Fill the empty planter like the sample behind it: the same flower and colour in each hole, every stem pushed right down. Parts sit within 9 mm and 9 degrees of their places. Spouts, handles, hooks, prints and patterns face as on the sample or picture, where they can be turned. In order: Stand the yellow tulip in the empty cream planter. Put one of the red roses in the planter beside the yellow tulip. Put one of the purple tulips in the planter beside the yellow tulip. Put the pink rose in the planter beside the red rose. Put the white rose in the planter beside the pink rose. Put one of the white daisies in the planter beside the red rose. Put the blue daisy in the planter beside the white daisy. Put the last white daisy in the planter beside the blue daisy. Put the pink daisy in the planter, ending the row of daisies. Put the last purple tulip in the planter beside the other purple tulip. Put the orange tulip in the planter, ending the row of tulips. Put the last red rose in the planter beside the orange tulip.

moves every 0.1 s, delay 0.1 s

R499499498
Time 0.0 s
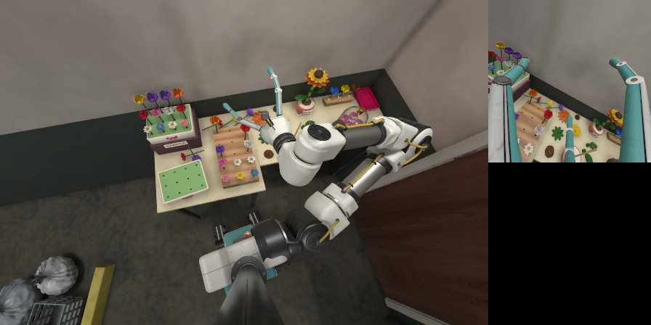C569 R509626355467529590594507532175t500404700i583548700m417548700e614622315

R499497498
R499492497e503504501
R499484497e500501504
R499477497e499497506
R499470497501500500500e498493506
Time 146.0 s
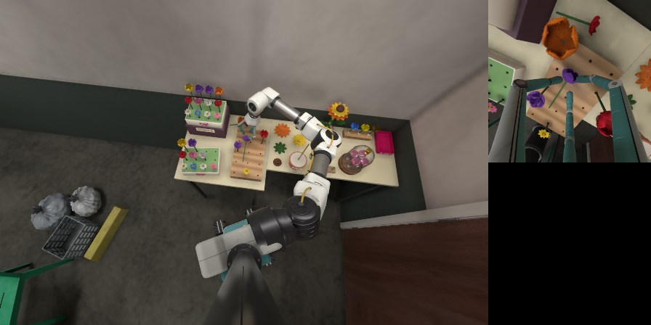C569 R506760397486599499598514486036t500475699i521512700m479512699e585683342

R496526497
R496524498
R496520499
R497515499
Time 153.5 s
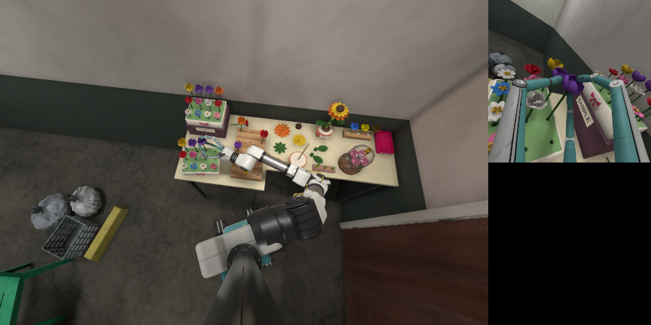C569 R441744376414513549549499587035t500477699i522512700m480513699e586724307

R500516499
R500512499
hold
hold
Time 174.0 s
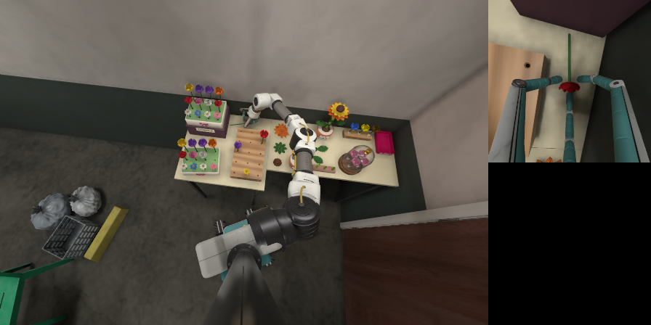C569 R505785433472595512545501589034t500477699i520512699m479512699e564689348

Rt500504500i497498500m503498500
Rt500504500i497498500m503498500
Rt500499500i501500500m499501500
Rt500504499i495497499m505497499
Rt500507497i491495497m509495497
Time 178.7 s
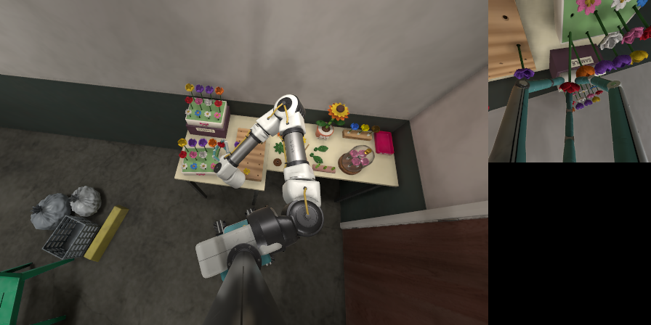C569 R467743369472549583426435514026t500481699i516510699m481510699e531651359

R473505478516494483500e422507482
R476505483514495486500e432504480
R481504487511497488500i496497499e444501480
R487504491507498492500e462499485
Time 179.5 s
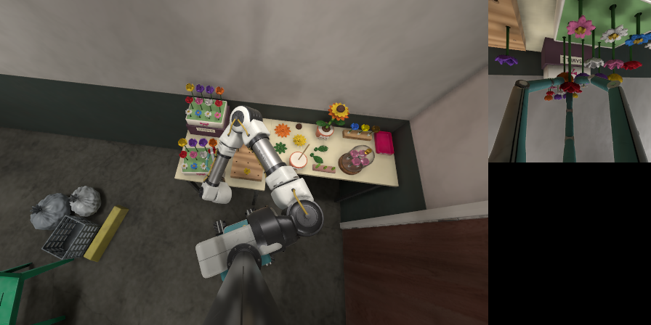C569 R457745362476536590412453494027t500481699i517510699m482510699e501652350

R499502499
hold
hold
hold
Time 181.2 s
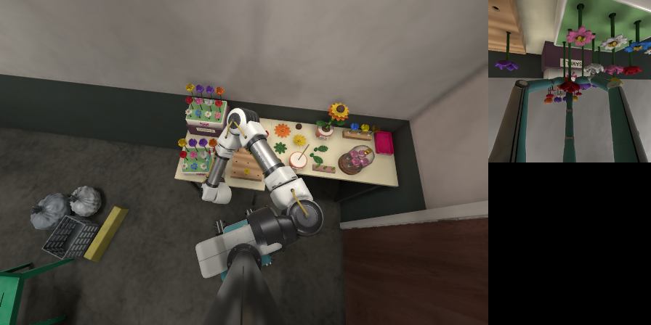C569 R457748362476537590412453495027t500481699i517510699m482510699e500653349

R499507499
R500506499
hold
Ri495497498m508494497
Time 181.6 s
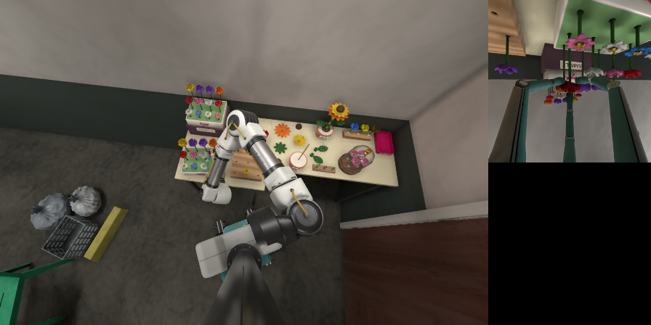C569 R457751362476536590412453495027t500482699i517510699m481511699e499655349

Ri495496498
Rt500504499i494495498m510493497
Rt500505499
hold
R499503498
R499507498
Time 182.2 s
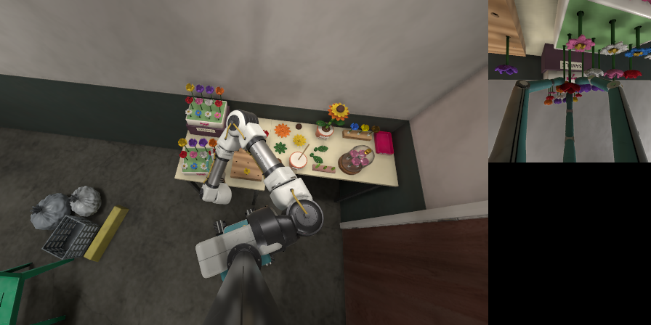C569 R457751362476536590412453495026t500482699i516510699m481511699e499656349

R500511498
R500513499
R500514499i496496499m512494496
R500515499
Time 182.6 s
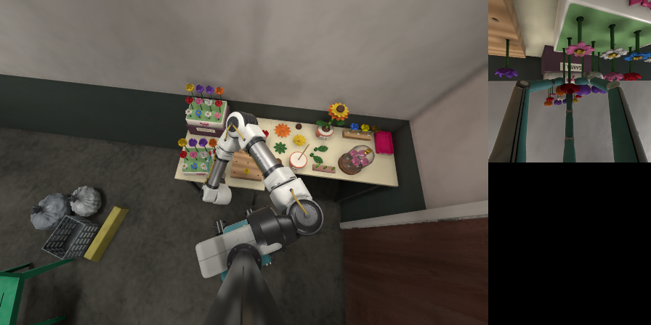C569 R457753362476536590412453495026t500483699i515510699m479511700e498658349

R500515498
R500515498t499503499
R500513498i497497499
Ri497499499
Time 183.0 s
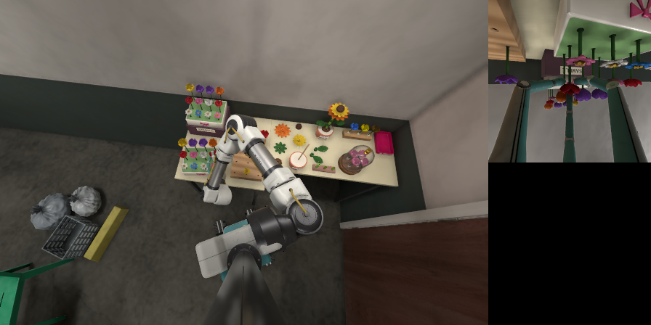C569 R457757362476536590412453495025t500484699i514509699m478512699e498661348

hold
Ri496500499
hold
Ri496500499
Rt500501499i497500499m510494497
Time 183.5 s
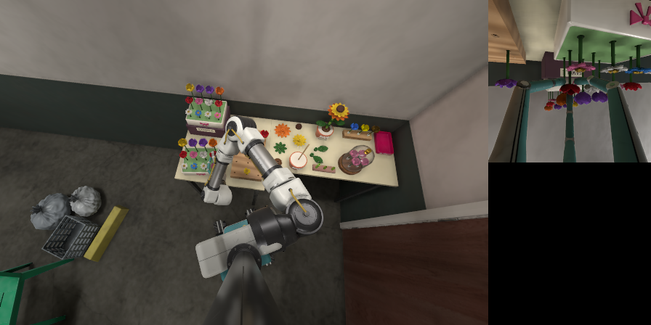C569 R457759362476536590412453495025t500484699i514510699m478513699e498663348

R499501498t500501500i499500500m503498499
R499500498t500499500i501500500m499500500
Rt500498500m499500500
Rt500497500i502501500m499501500
Rt500497500i503502500m499501500
R500499498t500493500i507504500m496503500
R501497494t500489501i510505501m493505500
R503494488t500490501m494504500
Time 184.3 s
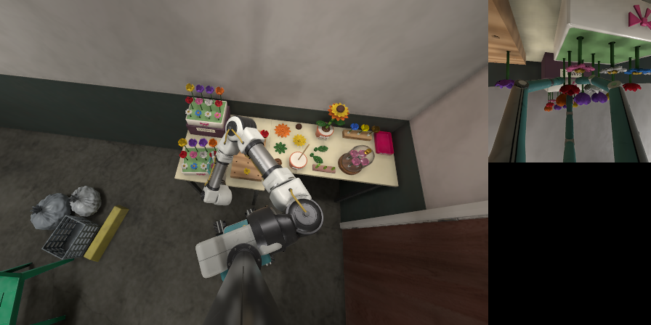C569 R457760362476537590412453495034t500480698i518512699m474515700e498663347

R505490478m499501500
R507487470i502501500m502498500
R510482462t500499500m504497500e482499489
R511477459i501500500e477495486
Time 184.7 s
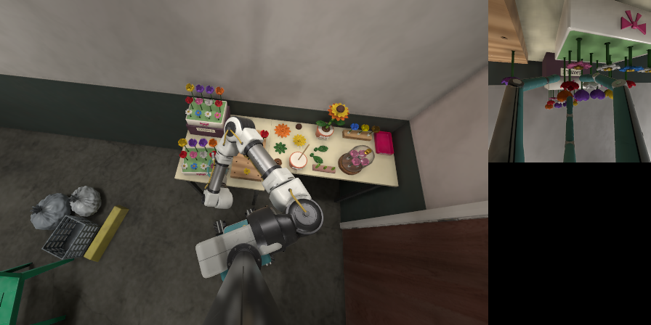C569 R458757356476537590412453495050t500470699i526516700m470518700e496663346

R509471464e474483486
R506468473e474474485
R504471484e480474487
R502477492e487476492
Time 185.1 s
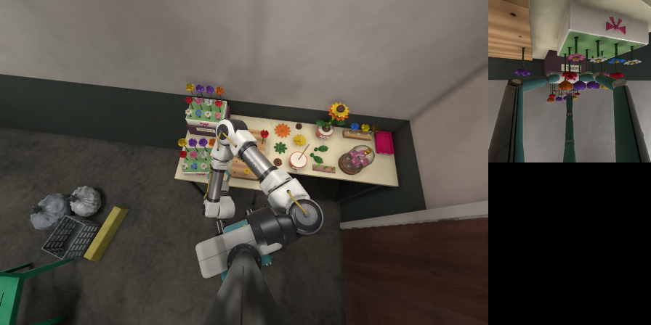C569 R462748344475537589412453495049t500469699i526516700m473515700e486656341

R501485496e494485496
Re498493498
hold
hold
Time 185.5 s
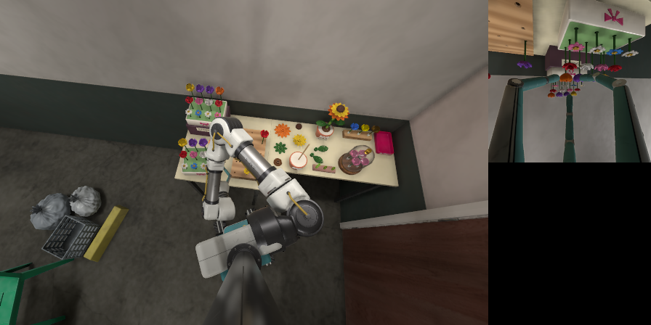C569 R462743343476537590412453495049t500469699i526516700m473515700e485652340

hold
hold
R496495503495500498500t500505500i496497500m505498500
R493491508489500497500
R490488517482500495500t500505500i496497500m505497500
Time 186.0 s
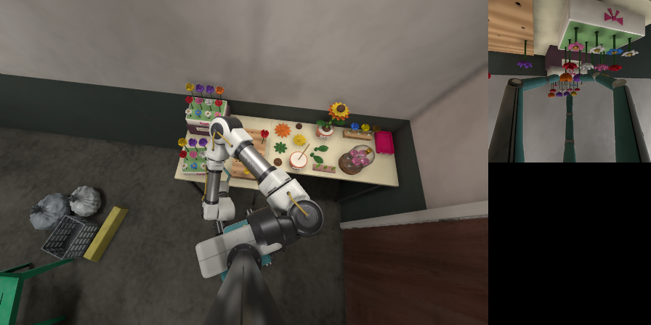C569 R462742343476538589411454496047t500470699i526515700m474515700e485650340

R488489523479500494500t500505500i495497500m504497500
R487492530477500494500t500505500i495498500m504497500
R486495534476500494500t500505500i495498500m505497500
R487499536476499494500t500505500i495498500m505497500
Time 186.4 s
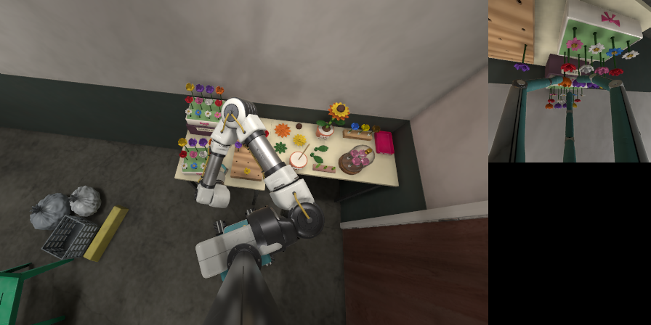C569 R459741350480558579409460506032t500478699i520511700m480511700e499634348

R489503535476499494500t500505500i496497500m505498500
R492506530477499494500t500505500i496497500m505497500
R494507524478499495500t500505500i496497500m505497500
R497507516482500496500t500505500i496497500m504497500
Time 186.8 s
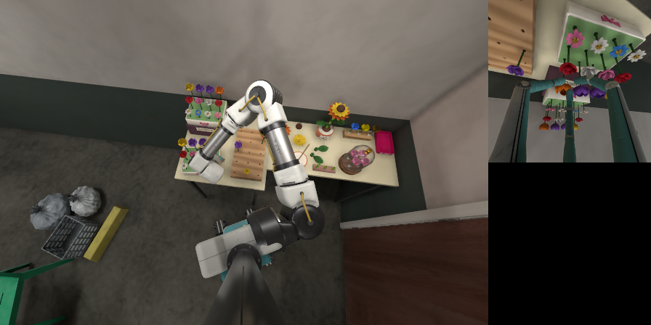C569 R456743360485578561406470515019t500484699i514508700m486508700e518623353

R498506509486500497500t500505500i495498500m505497500
R499504503491500498500t500505500i495498500m505497500
R500502501t500505500i495498500m505498500
R500501499498499500500t500505500i496497500m505497500
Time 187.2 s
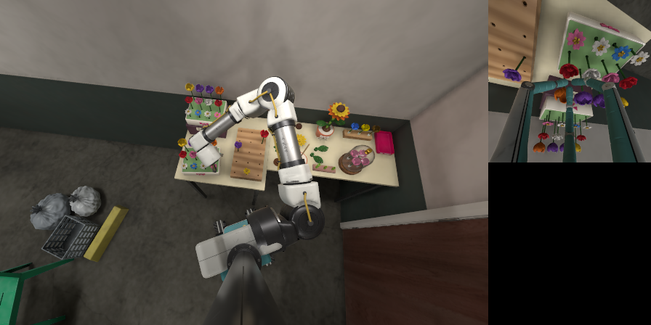C569 R456746363488588546405477520006t500490699i509505700m492504700e526623354

Rt500505500i496497500m504498500
Rt500501500i498499499m502499499
Rt500505498i493496497m507496497
Rt500505498
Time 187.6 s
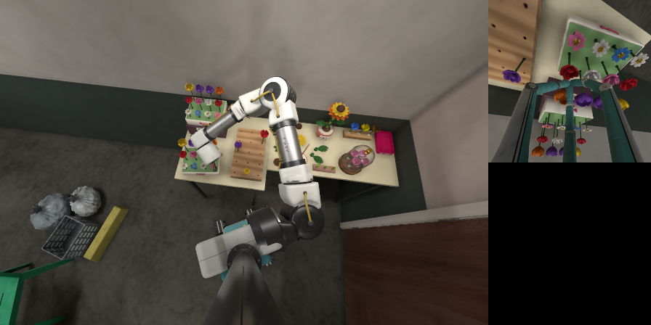C569 R456747363488589544405477520000t500495699i505503699m495503700e527623354

hold
R499500499
R499503499
R499506499499500500500
R499508499
R500508499
R500509499
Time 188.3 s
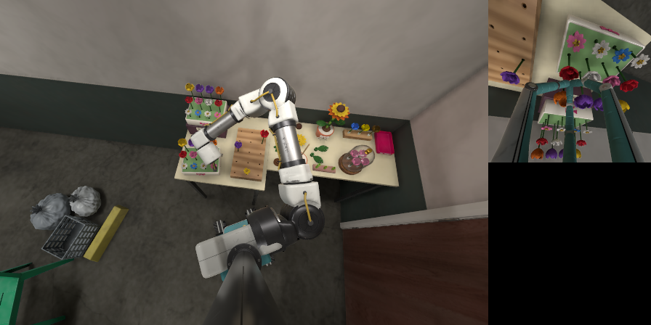C569 R456748363488589544405477520000t500495699i505503699m495503700e527625355

R500508498499500499500
R499506499
R499505498500500500500
R500507498501501500500t500507498i490494496m510493496
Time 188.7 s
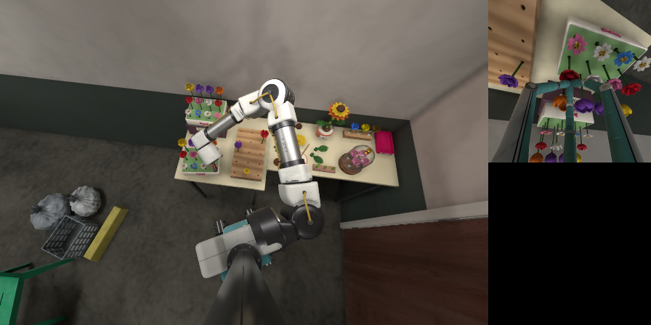C569 R456751364488590543405478520000t500495699i505504699m495503700e526627355

R500508498
R500508498501500500500
hold
hold
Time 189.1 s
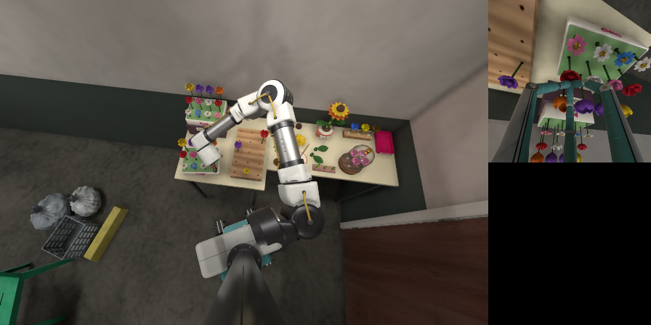C569 R455752364488589544405477520000t500497698i504505699m495504700e525627356

hold
R501496497t500504499i492492497
R501483495t500496500i500496498m503497497
R501464494t500482501i513505500m489505499
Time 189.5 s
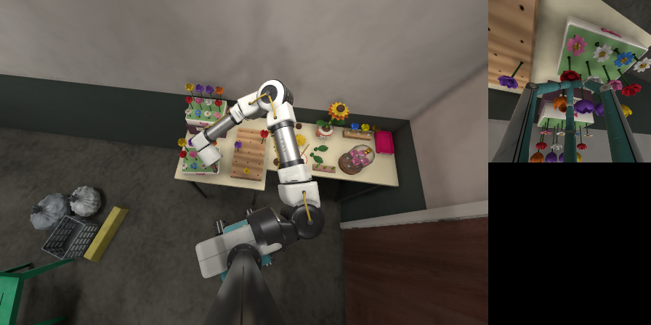C569 R456751363488589544405477520000t500496699i504504699m495504700e526627356

R501447492t500475500i521512500m479512499
R502438490t500477501i521512501m479513501
R503437489t500488500
R502445491m495503500
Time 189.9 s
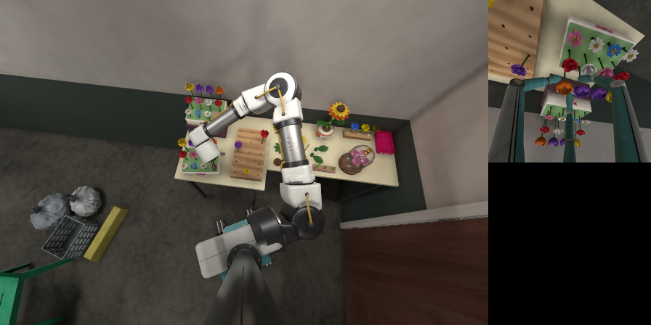C569 R456735361488589544405477520045t500470700i525515699m475514699e530618353

R501455493
R500470495
R500481497
R499490498
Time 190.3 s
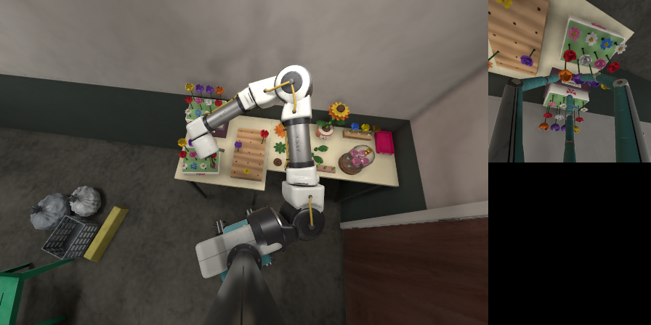C569 R457721359488589544405477520050t500469699i527516699m473516699e536608350

R499495498
hold
hold
hold
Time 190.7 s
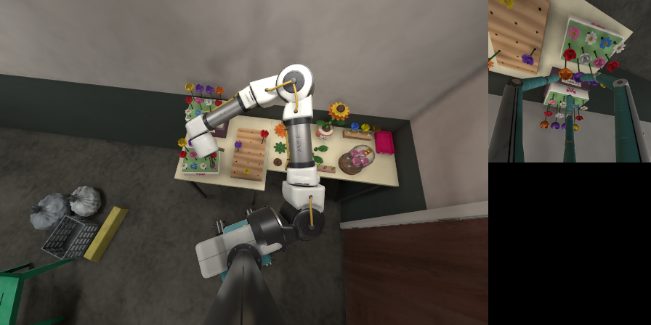C569 R457720359488589544405477520050t500469699i527516699m473516699e537607349

hold
hold
hold
hold
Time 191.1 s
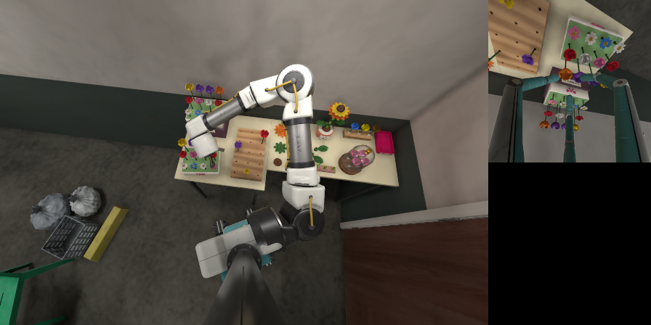C569 R457720359488589544405477520050t500469699i527516699m473516699e537607349

hold
hold
hold
hold
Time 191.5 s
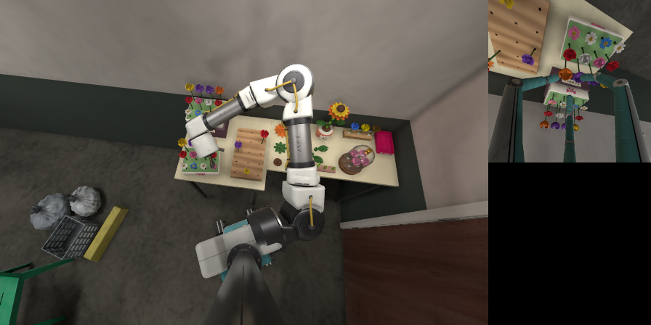C569 R457720359488589544405477520050t500469699i527516699m473516699e537607349

done
